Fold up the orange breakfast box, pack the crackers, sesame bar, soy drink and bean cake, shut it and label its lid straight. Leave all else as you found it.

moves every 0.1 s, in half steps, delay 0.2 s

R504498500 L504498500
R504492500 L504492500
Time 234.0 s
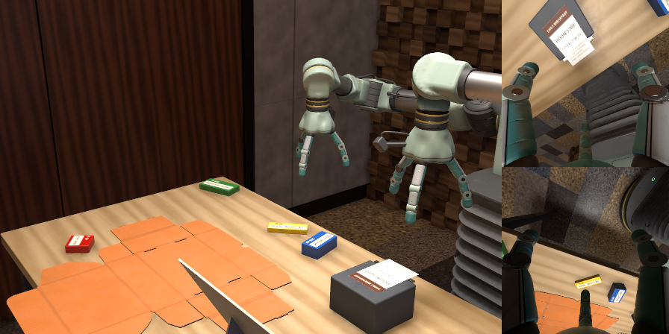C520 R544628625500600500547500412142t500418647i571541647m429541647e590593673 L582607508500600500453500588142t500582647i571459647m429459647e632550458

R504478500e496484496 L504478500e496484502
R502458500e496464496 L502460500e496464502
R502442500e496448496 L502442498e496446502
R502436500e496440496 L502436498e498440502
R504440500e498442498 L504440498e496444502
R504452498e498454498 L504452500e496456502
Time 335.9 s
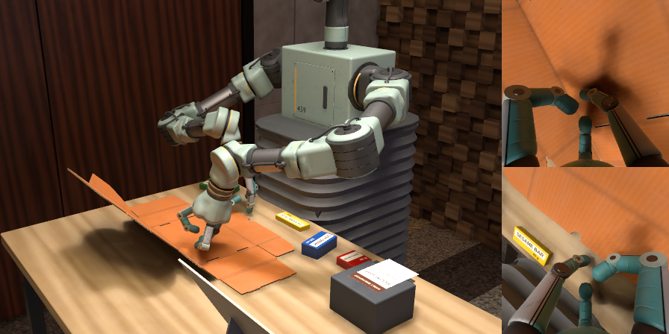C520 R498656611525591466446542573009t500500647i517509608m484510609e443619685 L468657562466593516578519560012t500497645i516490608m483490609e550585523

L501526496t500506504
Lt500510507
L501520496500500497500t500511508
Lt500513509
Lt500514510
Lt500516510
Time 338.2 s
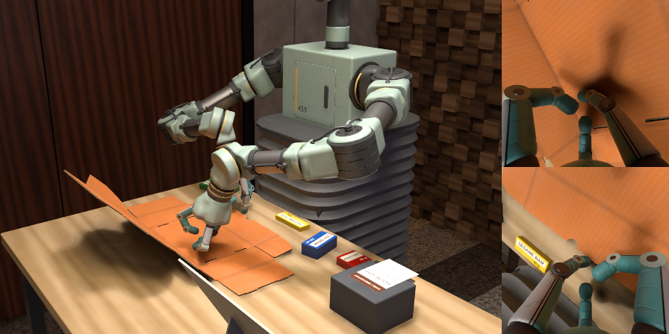C520 R495654608525591466448542575010t500501646i517509608m484510609e442618684 L468657561464592515577521560014t500494644i516490608m483490609e550587523

R487464490t500501500 Lt500535512
R483462489
R480464487503498500500t500501499 Lt500532512
R475464483 Lt500533512
R472466480
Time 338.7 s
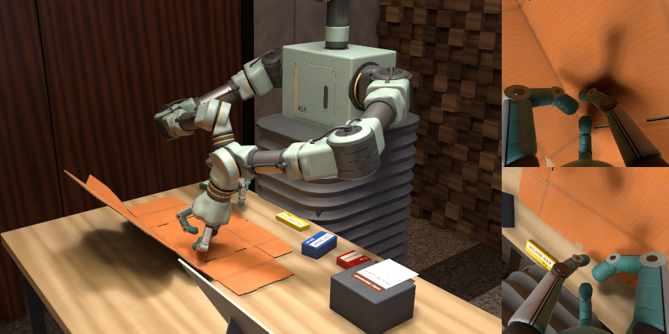C520 R492647605525591465449542575010t500500647i517509608m484510609e440614682 L467657561464592515577521560012t500496644i516490608m483490609e550587523

R469470478500500500500 Lt500534512
R469474478
R475482483 Lt500534513
hold
hold
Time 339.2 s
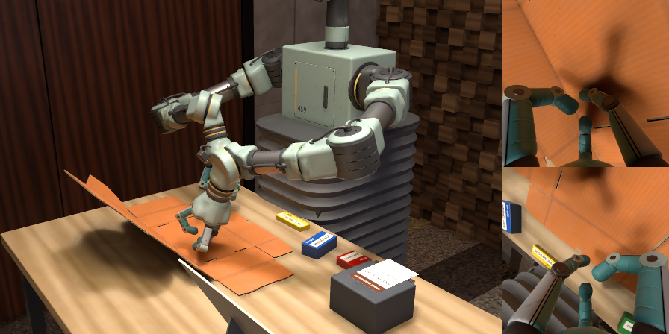C520 R486642602525591467448542575009t500500647i517509608m484510609e439608679 L467657561464592515577521560012t500497643i516490608m483490609e550587523

hold
R500498500 Lt500535513
hold
R498498499
R488494493 Lt500536513
R477492484
R467492477
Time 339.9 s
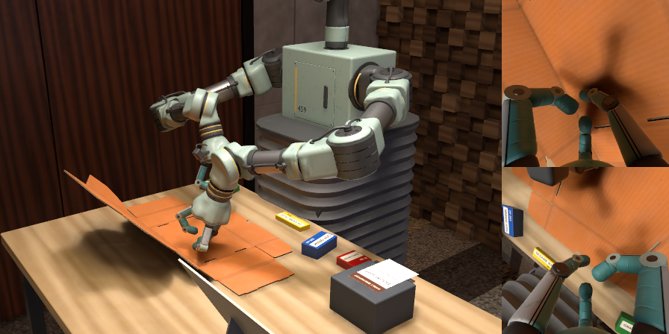C520 R485640600525591466448542575009t500500647i517509608m484510609e438607679 L467657561463592514577521560012t500497644i516490608m483490609e550587523

R464496474
R463504473 Lt500536513
R462514474499502502500
R462522474e505514497 Lt500537513
R463526476
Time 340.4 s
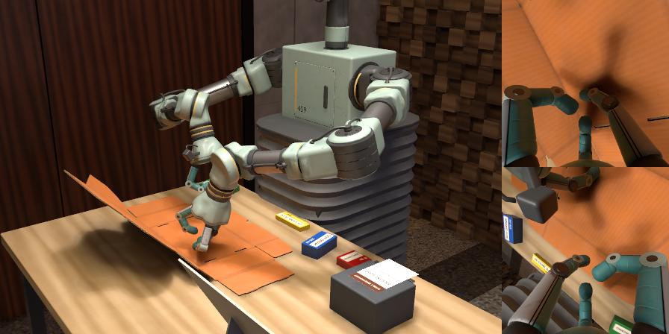C520 R478640596525591466448542575009t500500647i517509608m484510609e438605678 L467657561463592514577521560011t500498644i516490608m483490609e550586523

R466526475
R469524478
R472524480
R477522484
R483518489
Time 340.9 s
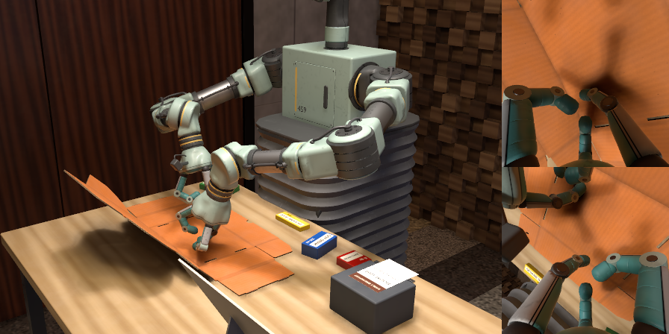C520 R471645591524591466448542575009t500500647i517509608m484510609e439607677 L467657561463592514577522560011t500498645i516490608m483490609e550586523

hold
R500502500 Lt500536512
R508494506
R522482515 Lt500535512
R536474526
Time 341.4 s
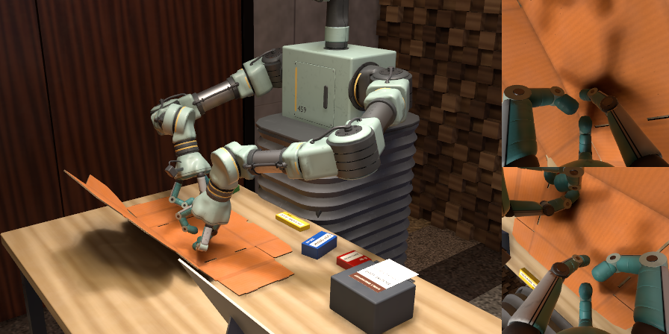C520 R469647590524591466448542575009t500500647i517509608m484510609e439608677 L467657561463592514577522560011t500498645i516490608m483490609e550586523

R546472532
R554474538 Lt500534511
R556484539
R557492540501500498500 Lt500533511
R551496545
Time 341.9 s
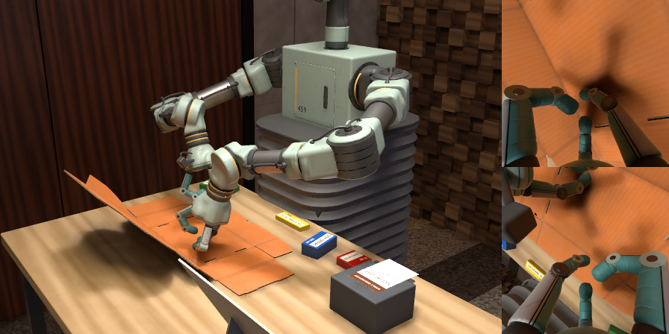C520 R476643595524591465449542575009t500500647i517509608m484510609e438607678 L467657561463592514577521560011t500498644i516490608m483490609e550586523

R537488550
R508464560 Lt500533513
R483440566 Lt500532513
R476444553
R484464533501498498500
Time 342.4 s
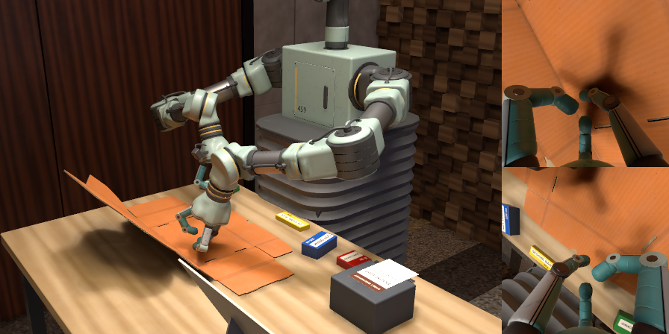C520 R483640605524591466449542575009t500500647i517509608m484510609e438608682 L467657561464592515577521560011t500497643i516490608m483490609e550587523

hold
hold
hold
R500498500500500500500
hold
hold
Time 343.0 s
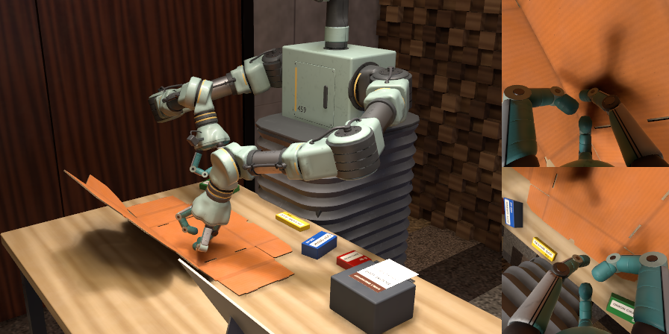C520 R481634610525591466449542575009t500500647i517509608m484510609e436603689 L467657561464592514577521560011t500498643i516490608m483490609e550587523

hold
R498500499
hold
Lt500532514
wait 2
Lt500536513
Lt500535512
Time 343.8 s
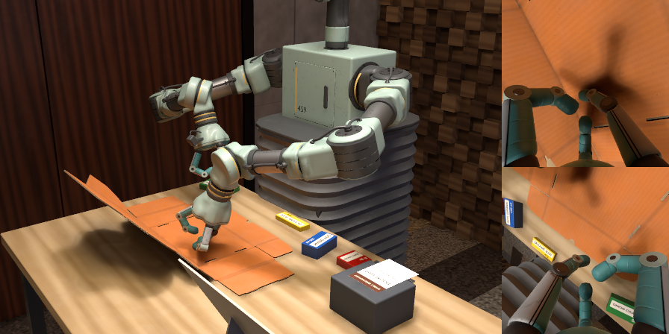C520 R480634610525591466448542575009t500500647i517509608m484510609e436603689 L467657561463592514577521560012t500496644i516490608m483490609e550586523

R508508499505500494500e506516492 Lt500535512
R524526499512498484500 Lt500535512
R541542497522498476500 L509532505t500536512
R551552497526498470500 Lt500537512
R554556497531498468500
R555558498531498468500 Lt500538512
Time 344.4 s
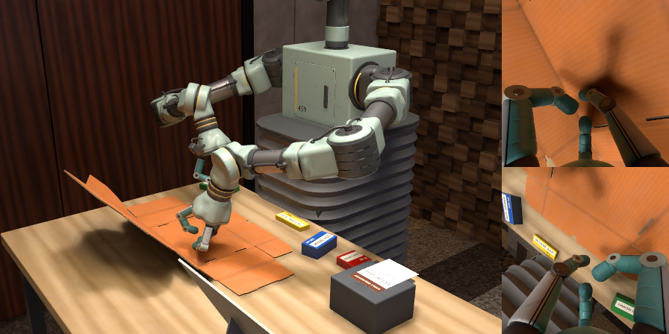C520 R484639610532591473451541577009t500500647i517509608m484510609e437606687 L467657561463592514577521560012t500496645i516490608m483490609e551586523

R551558497529498470500 Lt500538512
R544558499527498473500
R532554498522498479500 Lt500537512
R518552497 Lt500536512
R505544494
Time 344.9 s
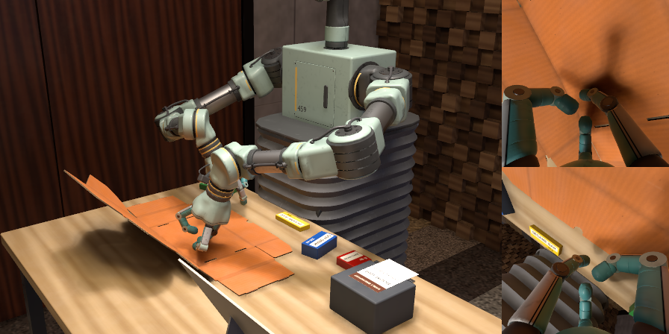C520 R494649610549586489458535584009t500500647i517509608m484510609e441615680 L467657561463592514577521560011t500498645i516490608m483490609e550586523

R490530490
R483518486 Lt500535512
R478506485
R480502487
R486502492499500502500
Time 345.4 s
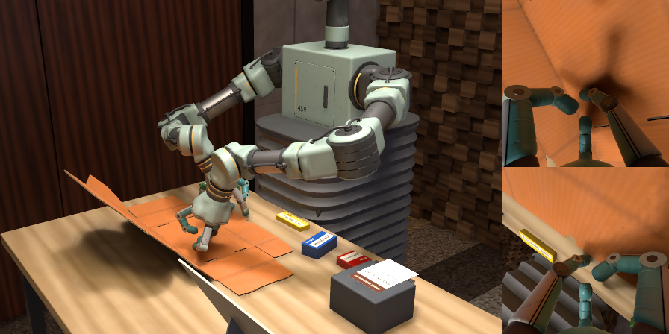C520 R495657609554584495459532585009t500500646i517509608m484510609e444618678 L467657561463592514577521560011t500498645i516490608m483490609e550586523

R494502495494500508500 Lt500535512
R497502498487500520500 Lt500534512
R498502499479500529500
R498500499474502536500
R497500500473502537500 Lt500534512
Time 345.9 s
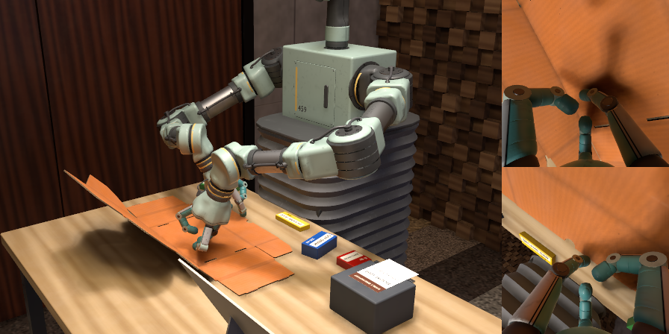C520 R493657608551586492457533584010t500500646i517509608m484510609e443617678 L467657561463592514577522560012t500497645i516490608m483490609e550586523

R497500500472502539500t500499501e497500513
R497500500472502539500
R497500498472502539500 Lt500534512
R495496496475502534500 Lt500534512
R492490494483502525500
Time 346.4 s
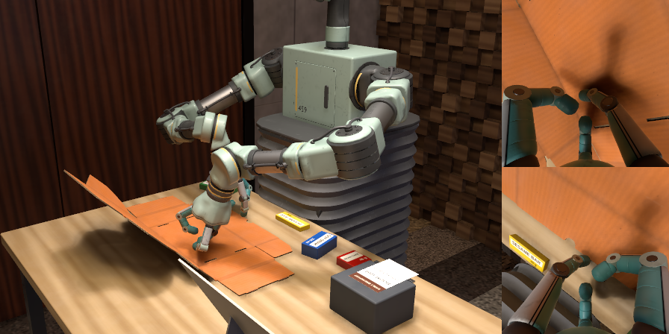C520 R494657608529593476448536578009t500500646i517509608m484510609e442617681 L467657561463592514577521560012t500497644i516490608m483490609e550587523

R491484493488502516500t500499501
R491476493
R492472491t500497502
R490470490 Lt500535513
R489474488498500503500
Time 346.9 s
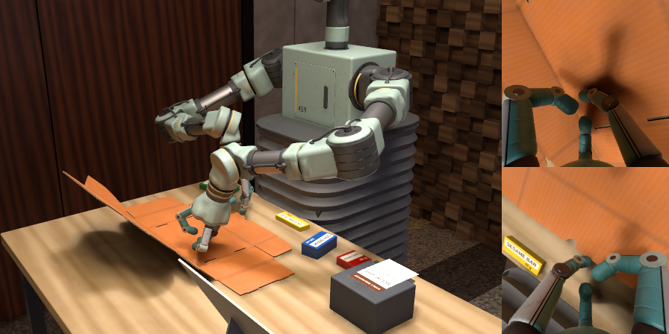C520 R494655608517593468444536575011t500502646i517509608m484510609e442615680 L467657561463592514577521560012t500496643i516490608m483490609e550587523

R490480490t500496502 Lt500536513
hold
Rt500495503
Lt500537514
Rt500494503
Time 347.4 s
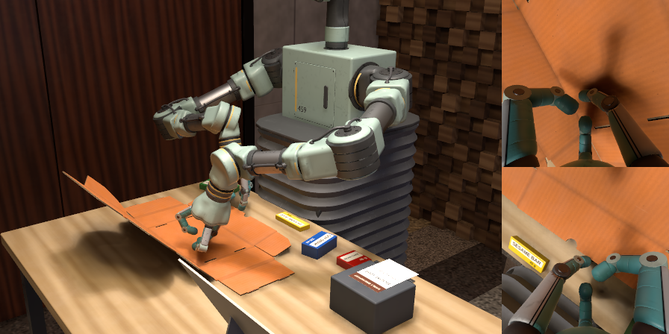C520 R493652608516593468444535575011t500502646i517509608m484510609e441613679 L467657561463592514577521560012t500497643i516490608m483490609e550587523

hold
R490490490t500493503 Lt500538513
R485482490496498502500
R480474487497498500500t500493503
R475466483500496500500t500493503
R472462478501498498500
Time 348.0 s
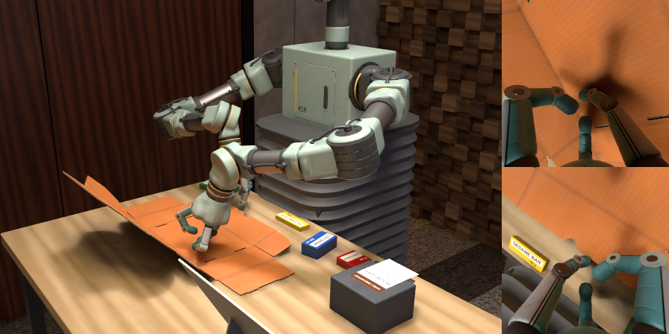C520 R493652608517594469443535575010t500501646i517509608m484510609e440612679 L467657561463592514577522560012t500497644i516490608m483490609e550587523

R469462475
R465462470
R462464470 Lt500537513
R461468469
R459472468
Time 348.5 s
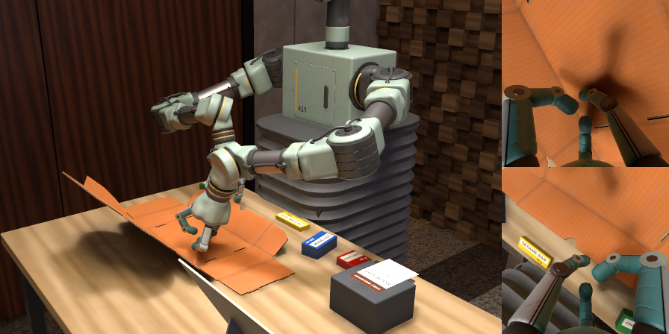C520 R489645606519594471442535574010t500499647i517509608m484510609e438607678 L467657561463592514577522560012t500496644i516490608m483490609e550587523

R459478468498502503500
R458484466
R458490466t500496502
R458496466t500497502
R459504468498500503500 Lt500536512
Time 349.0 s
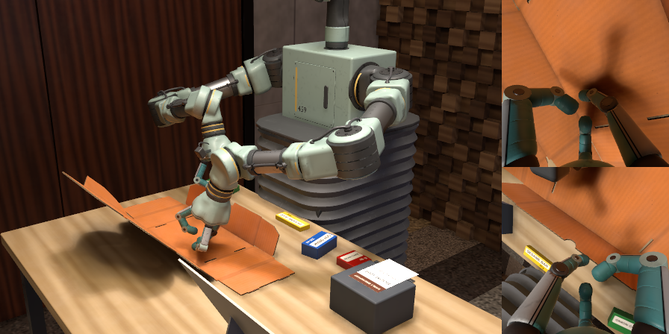C520 R482640601518594470442535574010t500498647i517509608m484510609e437602677 L467657561463592514577522560012t500496644i516490608m483490609e550587523

R461516469t500498502
R462524470
R464526471t500499501
R464526474497502500500t500500501
R467526477t500501500
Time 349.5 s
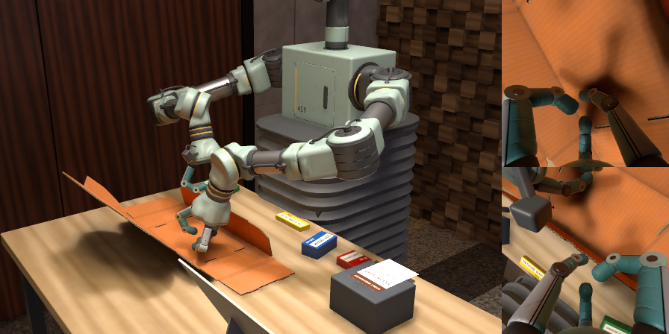C520 R475641595517594469442535574011t500497648i517509608m484510609e437601675 L467657561463592514577521560012t500497644i516490608m483490609e550587523

R472528480
R475528483
R480524487 Lt500536514
R483518489t500501499
R489512494t500501499 Lt500537514
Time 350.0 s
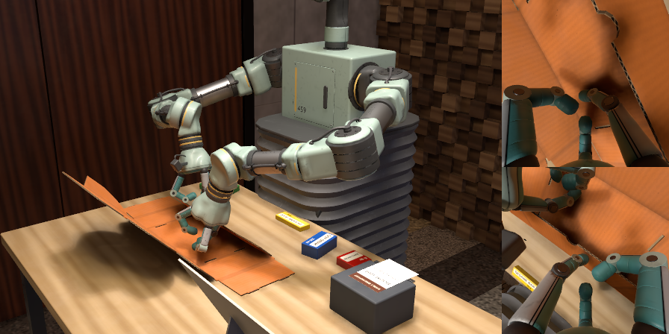C520 R469645590517593468443536573011t500498649i517509608m484510609e438603675 L467657561463592514577521560012t500497643i516490608m483490609e550587523

R494508498500502503500t500502499 Lt500538513
R505498507t500502499e503506500 Lt500539513
R521488519t500503499
R535480530502502501500
R548478539t500503498 Lt500538513
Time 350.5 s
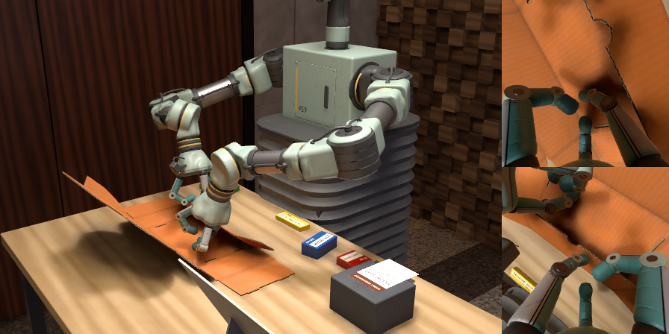C520 R468646590518593468442536573010t500498648i517509608m484510609e438604675 L467657561463592514577522560012t500496644i516490608m483490609e550587523

R556480542
R558490543501500498500t500501499
R552496544
R544494548
R520476555
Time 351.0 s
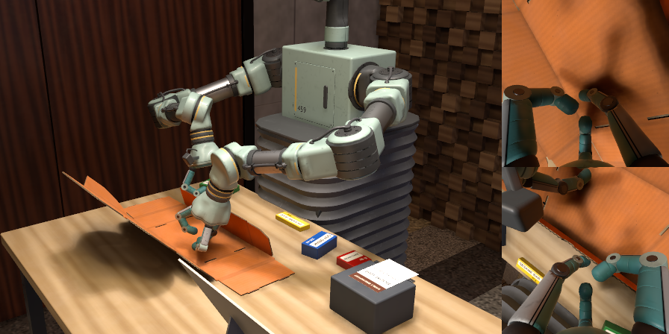C520 R477643596517593468443536574010t500501646i517509608m484510609e437604677 L467657561463592514577522560012t500497644i516490608m483490609e550586523

R492448565t500499501 Lt500537513
R475440560
R478452544
hold
hold
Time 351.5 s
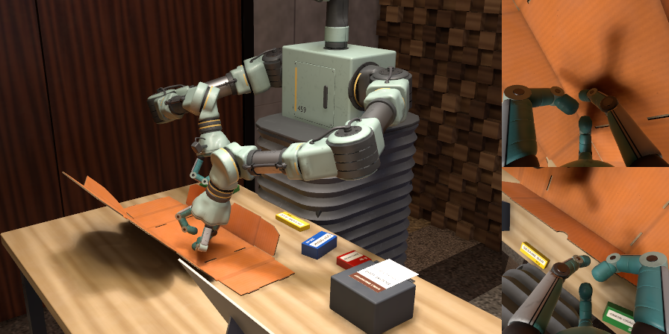C520 R480637607517593468443536574010t500500647i517509608m484510609e435601684 L467657561463592514577522560012t500497644i516490608m483490609e550586523

hold
hold
R495498519505522484500
R489500540508544468500 Lt500536512
R483502560509564456500
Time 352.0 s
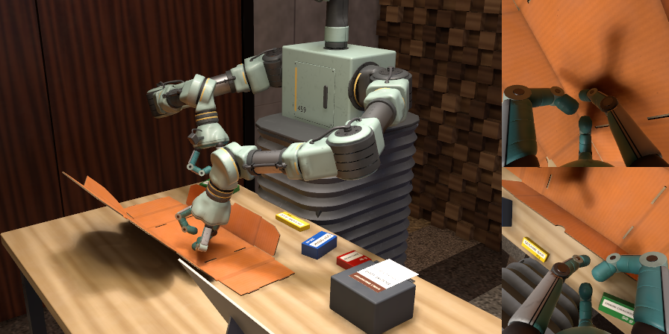C520 R478634610517593468443536574009t500500647i517509608m484510609e435599687 L467657561463592514577522560012t500497644i516490608m483490609e550586523

R480506571510574452500e524556611
R476512575511578450500
R473516576513578452500
R471520574514578450500
R470524570516578451500
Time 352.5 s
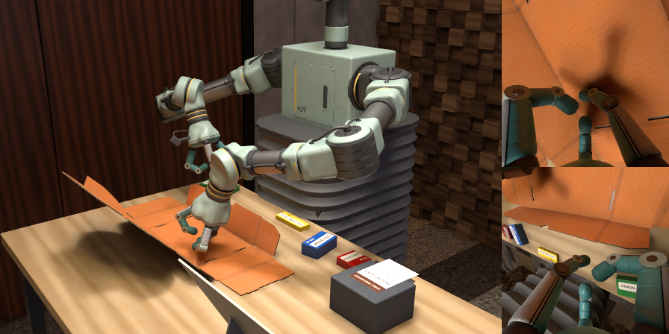C520 R475635622530588464491540591009t500500647i517509608m484510609e438607703 L467657561463592514577521560012t500497643i516490608m483490609e550587523

R469528565516578451500
R470532558517578452500 Lt500537514
R469534549517578452500
R470536540519578451500
R470538528519578451500 Lt500538513
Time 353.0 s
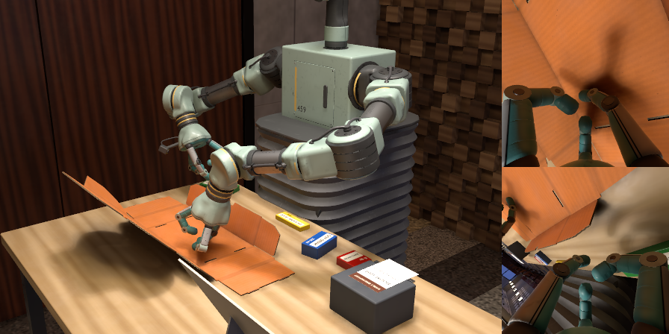C520 R469640635536581455550524583009t500500647i517509608m484510609e446613726 L467657561463592514577521560012t500497644i516490608m483490609e550587523

R473540517520576449500
R473542504521576451500
R478538493520570452500
R485528490516552464500
hold
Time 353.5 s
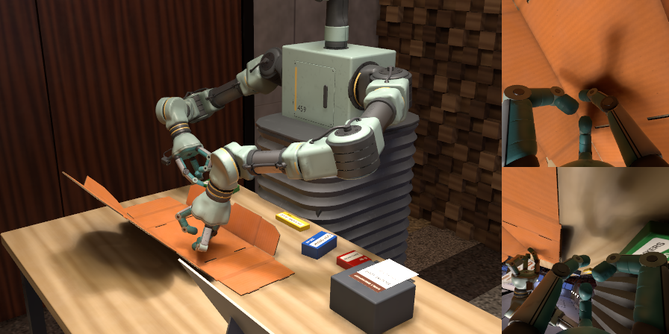C520 R464647639537576447585495552009t500500647i517509608m484510609e455617738 L467657561463592514577522560012t500497644i516490608m483490609e550586523

hold
hold
R501500498500502500500 Lt500539513
hold
hold
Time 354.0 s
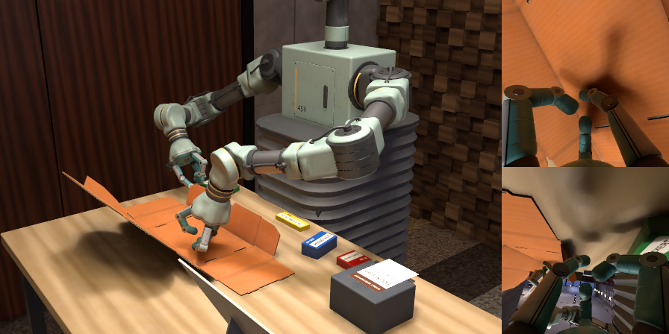C520 R462651638536574443593478530009t500500647i517509608m484510609e457620738 L467657561463592514577522560012t500497644i516490608m483490609e550586523

R504500475499498502500
R503502454496494502500
R489498443490486503500
R472492445486478502500
R459484449483470499500
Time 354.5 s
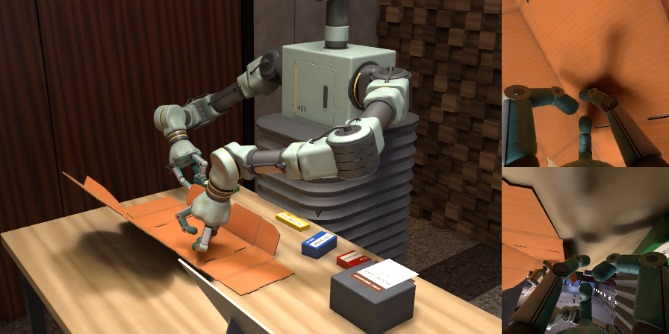C520 R462651635537573443592478531009t500500647i517509608m484510609e457622735 L467657561463592514577522560012t500497644i516490608m483490609e550586523

R451480449484466498500
R454480443486462499500
R460482435488460498500t500499500
R473484428490458500500
R485488422493456499500
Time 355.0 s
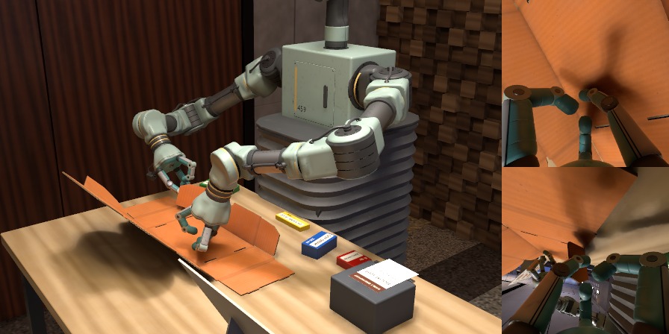C520 R454649624549567445583482552010t500501647i517509608m484510609e451623722 L467657561463592514577522560012t500497644i516490608m483490609e550586523

R501490422494456501500
R514494422497458500500
R527500427497460500500t500498501
R540506434499462502500
R552512444499466502500
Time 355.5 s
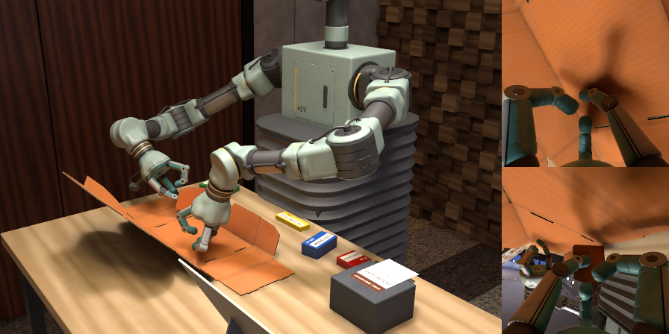C520 R453647609564564458565484575010t500501646i517509608m484510609e443619700 L467657561463592514577522560012t500497644i516490608m483490609e550586523

R561516456499472502500
R562518470499478502500t500498501e513516452
R558518482500486503500
R553516494t500499501
R546514501502496501500
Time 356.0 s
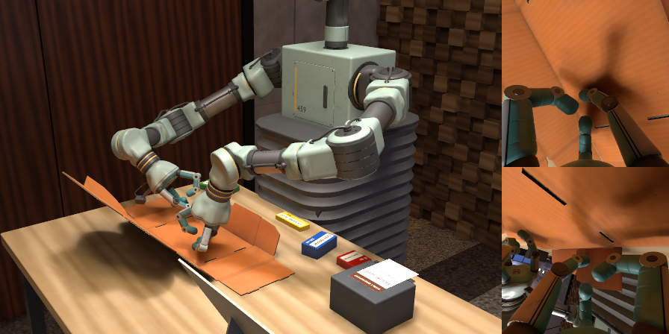C520 R462649601571564471549485586010t500500647i517509608m484510609e442618684 L467657561463592514577522560012t500497644i516490608m483490609e550586523

R537512504500498500500
R530510504
Rt500501500
hold
R496496499
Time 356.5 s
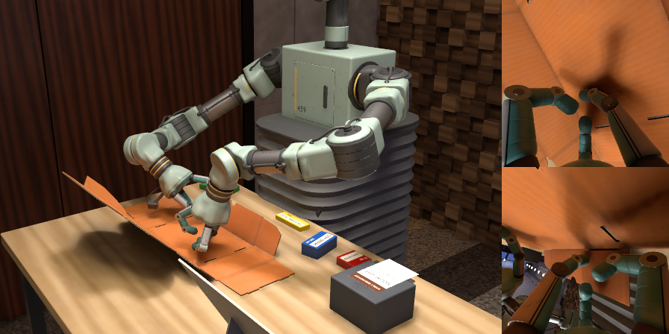C520 R471653600571565474546486588010t500499647i517509608m484510609e445622684 L467657561463592514577522560012t500497644i516490608m483490609e550586523

R481492498
R460484499500502500500
R440476501500508500500t500501499
R433472510501516498500
R434470522501524498500
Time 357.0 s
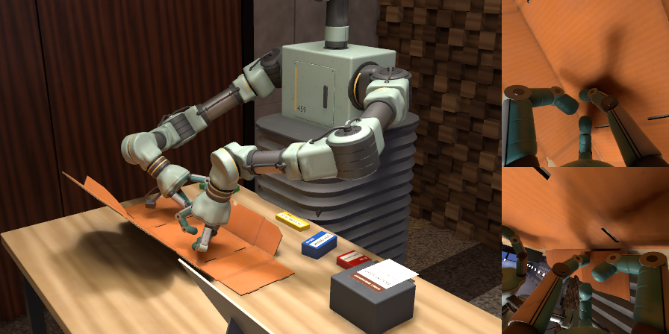C520 R468652600571565473546486588010t500499647i517509608m484510609e444621683 L467657561463592514577522560012t500497644i516490608m483490609e550586523

R445472533501534498500
R455472541500540500500
R462474551500536500500
R461468561500526500500
R458452569501516498500e495482567
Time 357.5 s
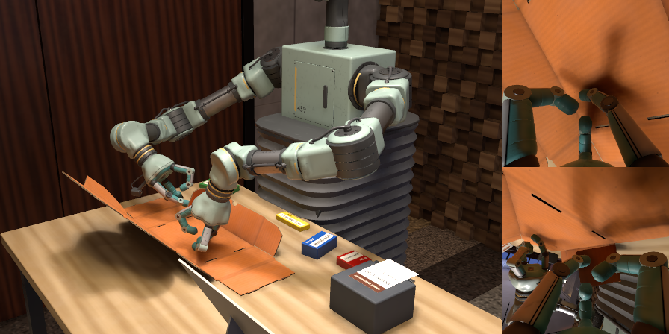C520 R457647604566565463559485579010t500500646i517509608m484510609e442618691 L467657561463592514577522560012t500497644i516490608m483490609e550586523

R458434569
R469444552
R482462529500500500500
hold
hold
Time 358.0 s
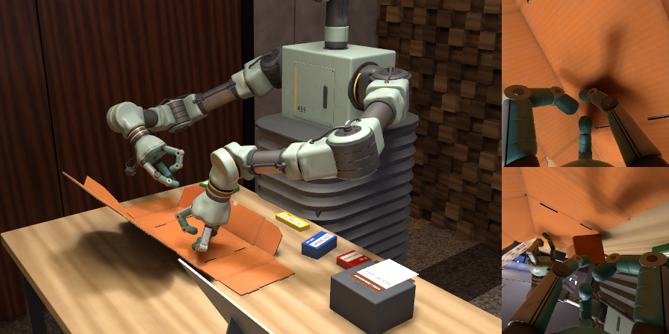C520 R448637617561565455569484571010t500500646i517509608m484510609e441615705 L467657561463592514577522560012t500497644i516490608m483490609e550587523

hold
hold
R471516482516522487500
R438532466531542474500
R403544461543558465500
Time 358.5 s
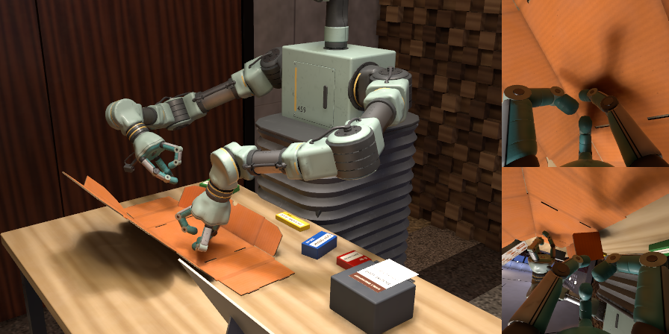C520 R448636617562565455569484571010t500500646i517509608m484510609e441614706 L467657561463592514577522560012t500497644i516490608m483490609e550586523

R384548469546564462500
R371548479546570462500
R370550483543572462500
R382552475540578463500
R397552462537582463500
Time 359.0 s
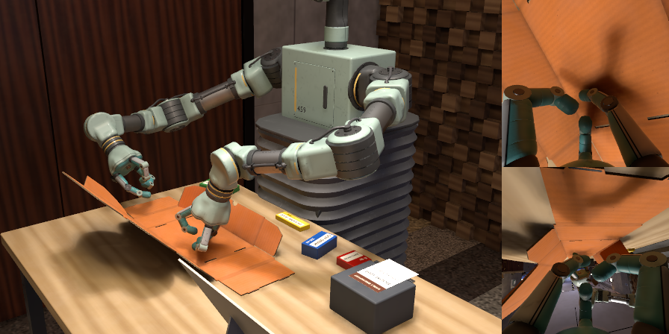C520 R428645611558564449581451532010t500500646i517509608m484510609e439612696 L467657561463592514577522560012t500497644i516490608m483490609e550586523

R422552440533586465500
R446550426529584467500
R470536438519562477500 Lt500540513
hold
R495506483504518495500
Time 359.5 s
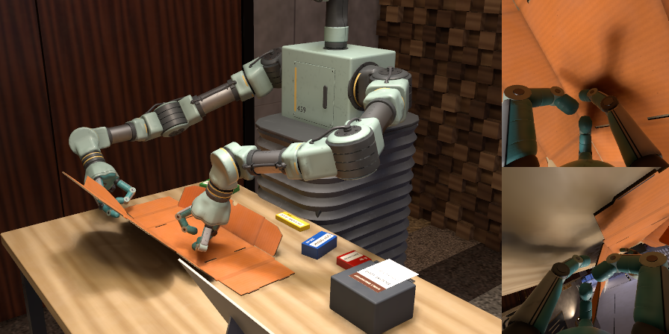C520 R410655602543564436568431476010t500500646i517509608m484510609e440612683 L467657561463592514577522560012t500497644i516490608m483490609e551586523

hold
hold
hold
hold
hold
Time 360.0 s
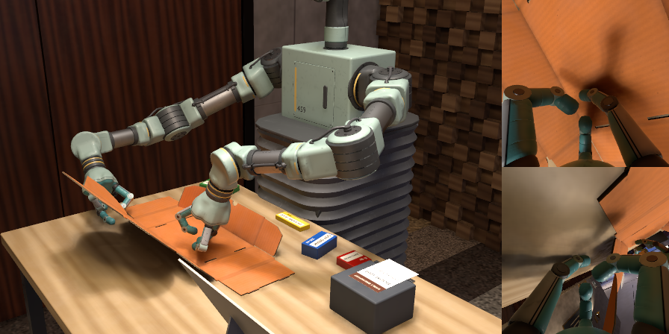C520 R408657598538564434562429467010t500500646i517509608m484510609e441614682 L467657561463592514577522560012t500497644i516490608m483490609e550586523

hold
hold
R506500499
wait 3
R524498489497500500500t500499501
R543496481494500498500
R556486488491504498500e522546533
R554472502491508498500t500499500e523548551
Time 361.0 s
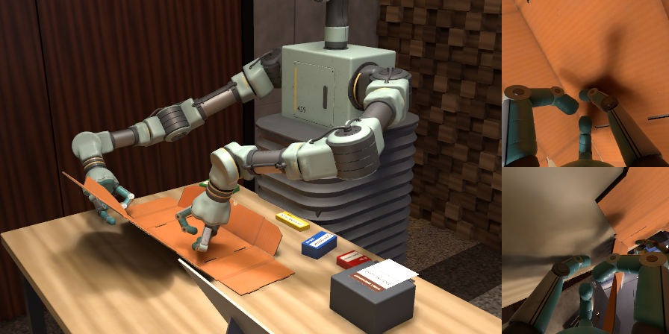C520 R409657598537564433563429467010t500501646i517509608m484510609e441615682 L467657561463592514577522560012t500497644i516490608m483490609e550586523

R550458517493512499500
R551450523494514501500
R558448518499514502500
R565452508502512504500
R569456496505510504500t500502499
